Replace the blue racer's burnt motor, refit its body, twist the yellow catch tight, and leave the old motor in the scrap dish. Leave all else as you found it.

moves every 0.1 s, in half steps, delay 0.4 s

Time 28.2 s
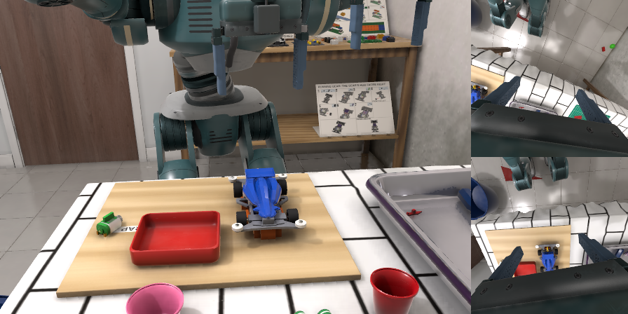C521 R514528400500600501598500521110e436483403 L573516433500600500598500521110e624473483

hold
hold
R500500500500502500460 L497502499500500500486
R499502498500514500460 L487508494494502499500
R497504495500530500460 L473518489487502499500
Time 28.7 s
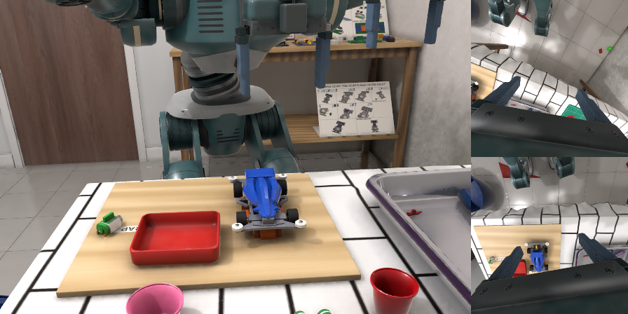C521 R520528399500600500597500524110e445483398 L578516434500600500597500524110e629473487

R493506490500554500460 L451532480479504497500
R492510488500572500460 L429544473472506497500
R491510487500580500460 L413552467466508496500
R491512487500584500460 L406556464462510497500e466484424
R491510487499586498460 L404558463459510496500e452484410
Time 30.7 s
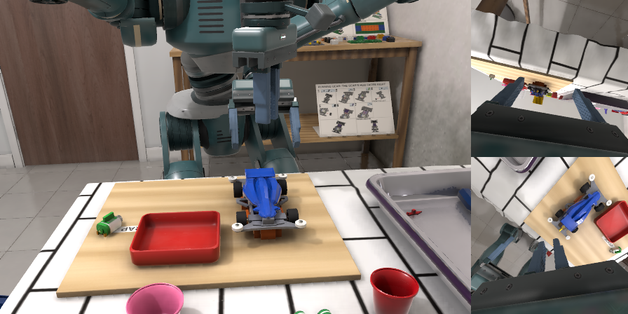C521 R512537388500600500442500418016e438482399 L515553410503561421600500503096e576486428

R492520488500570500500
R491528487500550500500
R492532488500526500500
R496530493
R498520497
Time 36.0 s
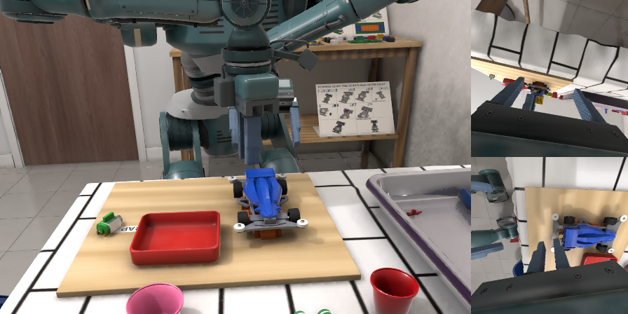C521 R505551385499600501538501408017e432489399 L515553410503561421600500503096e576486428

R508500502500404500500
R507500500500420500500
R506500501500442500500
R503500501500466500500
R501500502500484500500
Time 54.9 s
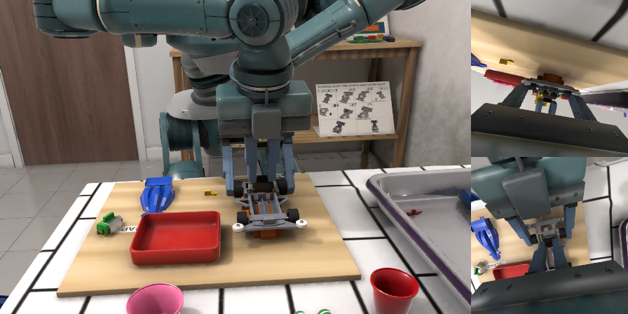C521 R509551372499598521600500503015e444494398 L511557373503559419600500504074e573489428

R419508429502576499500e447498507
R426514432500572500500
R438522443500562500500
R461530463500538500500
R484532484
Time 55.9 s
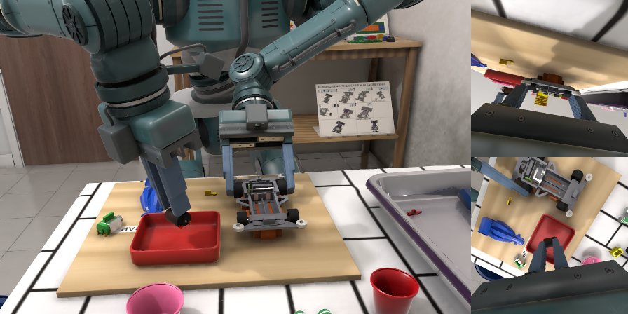C521 R482552350516598514567500426015e426494400 L511557373504559419600500504074e573488427

R501502497
hold
hold
R501512497
R501522497
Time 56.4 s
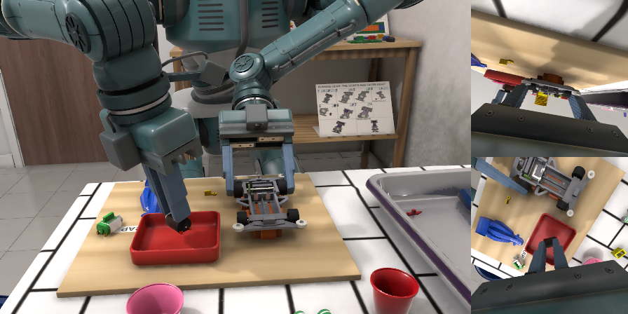C521 R482553350515598514567501426015e426494400 L511557373504559419600500504074e573488427

R501526497
R501524497
R501516497
hold
R501504497499498498500
hold
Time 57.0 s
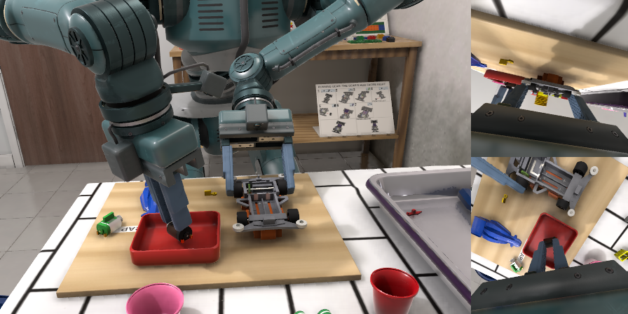C521 R482556350515598515567501426015e427496400 L511557373504559419600499504074e573488427

R499504498502500499500
R499502498
hold
hold
R499506496
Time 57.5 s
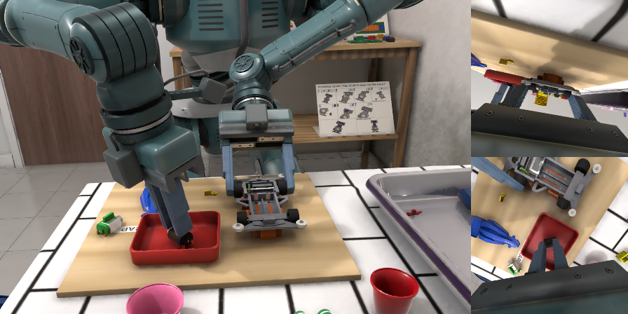C521 R482558350516598514568500426015e426497400 L511557373504559419600499504074e573488427

R499510496499500503500
R501512497
R501512497
R499504498
hold
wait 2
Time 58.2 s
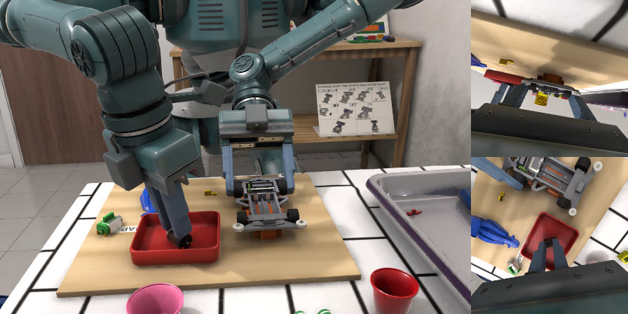C521 R482558350515598514567500426015e427497400 L511557373504559419600499504074e573488427

hold
hold
R501504497502500499512
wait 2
R501502497
R501494497
R501480497
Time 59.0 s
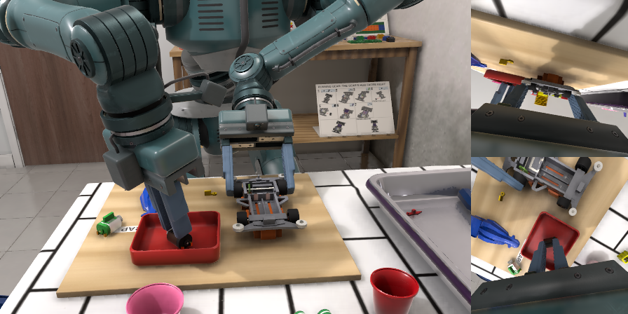C521 R482558350515598514567500426015e427497400 L511557373504559419600499504074e573488427

R493468500500508500500
R482462505500526500500
R466466513500552500503
R450482519500578500500
R437498525503598501500
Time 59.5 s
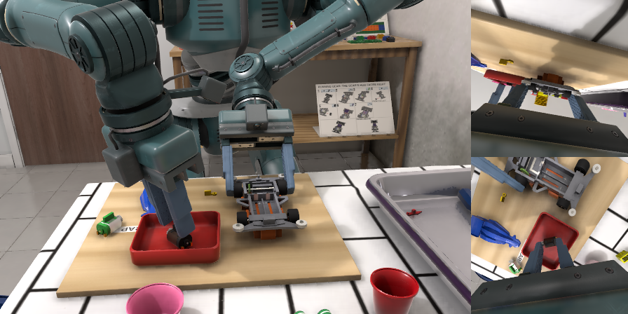C521 R482556350515598515567500426027e427496400 L511557373504559419600499504074e573488427

R434506527502604499500
R435506524502602499500
R441508523502592499500
R453514517503574501500e456496534
R472522509503542501500e476496521
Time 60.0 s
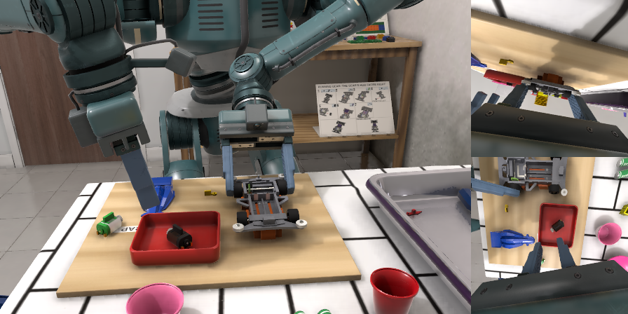C521 R474549354520598506531500405030e410492406 L511557373504559419600499504074e573488427

R489524502
hold
R501506497500500500500
hold
R501504497
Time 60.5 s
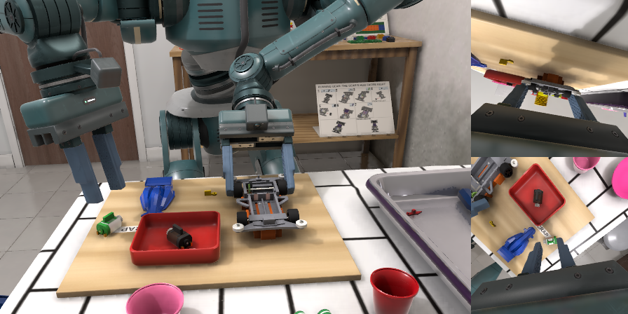C521 R459552360519598490453500412030e394492417 L511557373504559419600499504074e573488427

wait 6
R501504497
hold
hold
hold
R501512497500502500497
R501520497
R499524498
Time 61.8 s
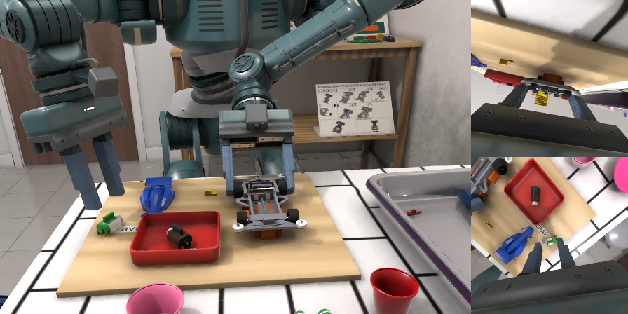C521 R458553360519598490452500412030e394492417 L511557373504559419600499504074e573489427

R499522498
R499520498
R501518497
R501512497503502501500
hold
R501502497500500500500
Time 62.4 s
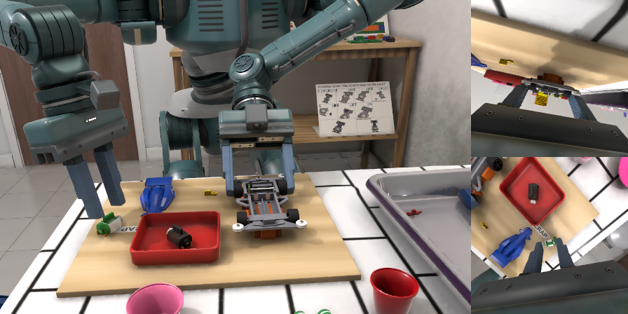C521 R458557360518598490451500413027e394493417 L511557373504559419600499504074e573489427

hold
R499502498500500500473
hold
hold
R501504497
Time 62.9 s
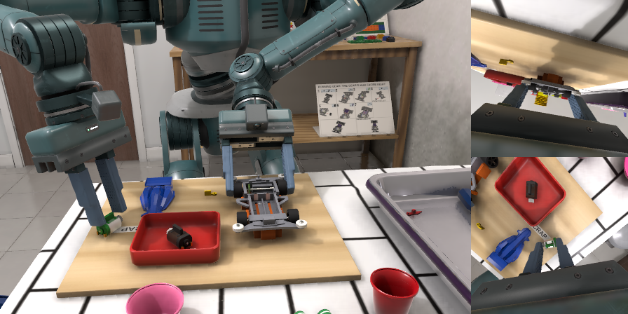C521 R458559360518598490451500413027e395494416 L511557373504559419600499504074e573489427

hold
hold
R501490497
R501474497
R509454499500492500500
R521448503500480500500
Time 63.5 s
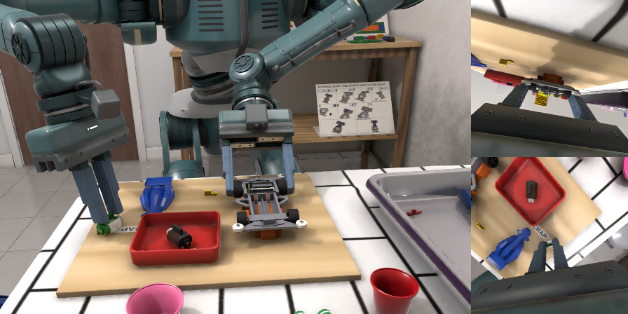C521 R458559360518598490451500413015e394494416 L511557373504559419600499504074e573489427

R544462509501450502500
R565484514501422502500
R580498519502404499500
R583502519502402499500e565502457
R582502518500402500500e572498460
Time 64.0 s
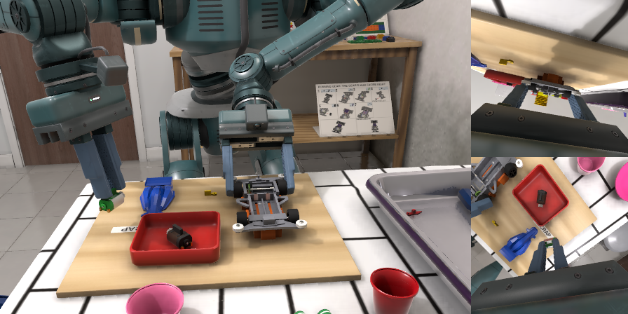C521 R461549361519598492460500409015e395492416 L511557373504559419600499504074e573489427

R582504518499402498500e575500462
R580504519500400500500e580506466
R579502517500402500500e587504468
R580504516500402500500e595500473 Le497512499
R578504516500402500500
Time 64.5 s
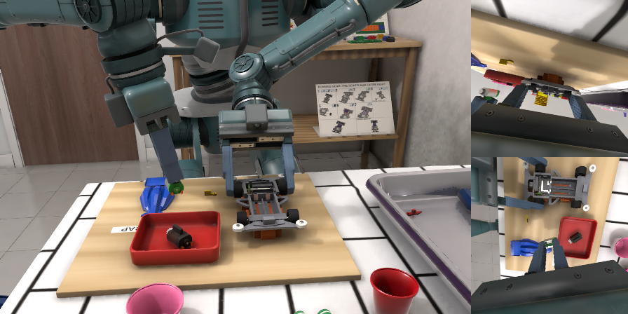C521 R480548366519598508534501406015e409491406 L511557373504559419600499504074e573488427

R567504513500410500500
R557506510499422498500
R535518506499454498500
R517524501500480500500
R505520497
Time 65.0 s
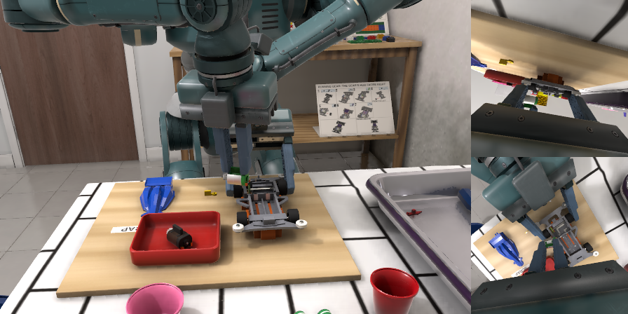C521 R502548371505598521597501474015e433492399 L511557373504559419600500504074e573488427

hold
hold
R499502498
hold
hold
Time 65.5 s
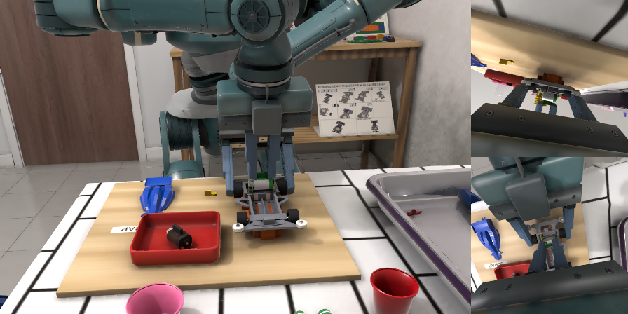C521 R509552372499598521600500503015e444494398 L511557373504559419600500504074e573488427

hold
R501504497
R499508498
R499512498
R498512497
R498512497
R499512498
R501510497
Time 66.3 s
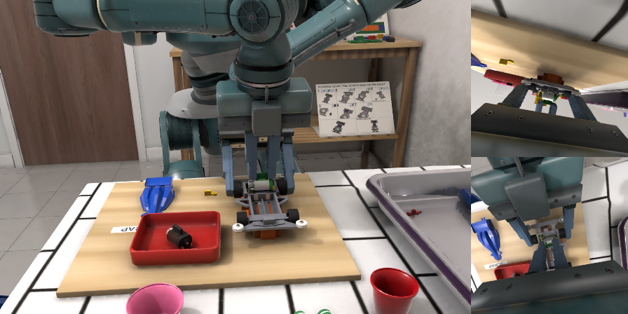C521 R509552373499598521600500503015e444494398 L511557373504559419600500504074e573488427

R501506497
hold
hold
R501506497
R501512497
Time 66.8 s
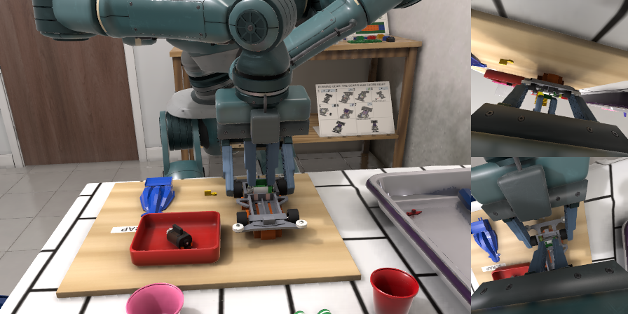C521 R508554373499598521600500503015e444495398 L511557373504559419600500504074e573488427

R501516497
R501520497
R501526497
R501528497
R501530497
hold
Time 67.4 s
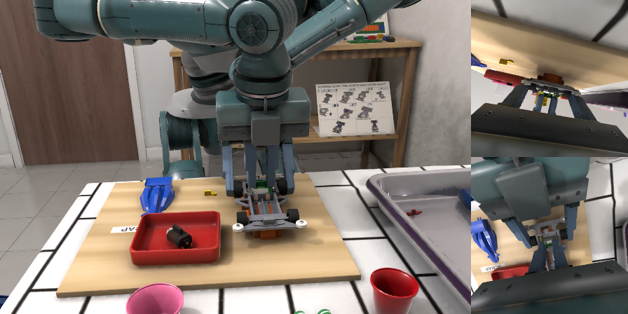C521 R508555373499598521600500503015e444495398 L511557373504559419600500504074e573488427

hold
L502534503
hold
R501524497
R501518497
R501512497
R501506497
R501504497500498500512
hold
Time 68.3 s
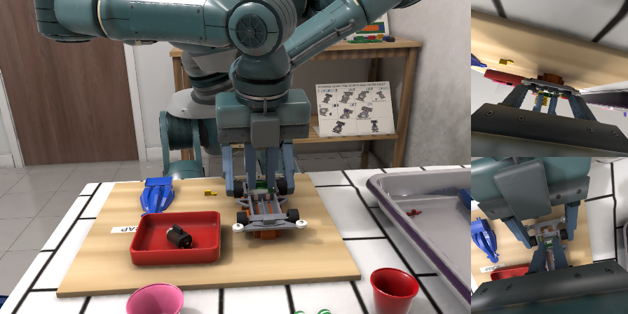C521 R508555373499598521600500503015e444496398 L511557373504558419600500504074e573488427

R501504497501500502500 L502532503
hold
R501494497
R501478497
R483470497
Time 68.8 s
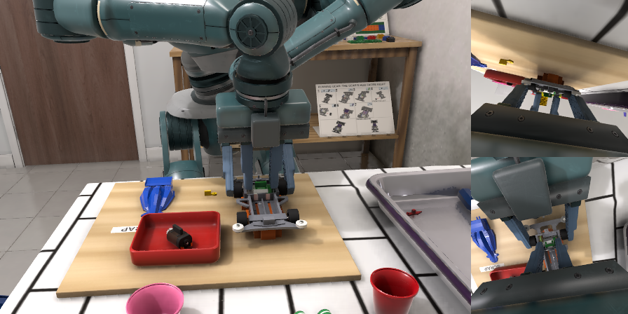C521 R508555372499598521600500504023e444496398 L511557373504558419600499504074e573488427

R455474497499500498500
R423486493497500499521
R402494490497500499500
R391502491497500499500
R389504492497500499500e401494528
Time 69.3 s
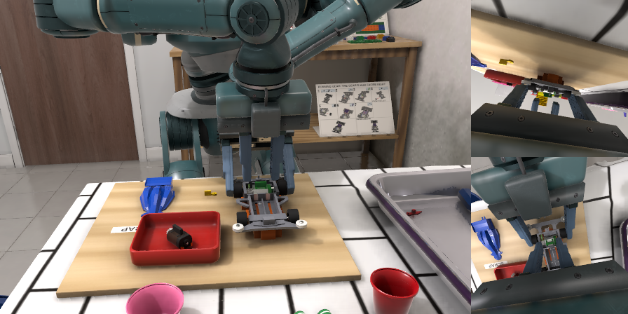C521 R507551372498598521600501504027e443494398 L511557373504559419600500504074e573488427

R398506510496500501500e408492532 Le502516499
R415506538
R442510565497500499500
R471514579497498499500
R492524568498498501500
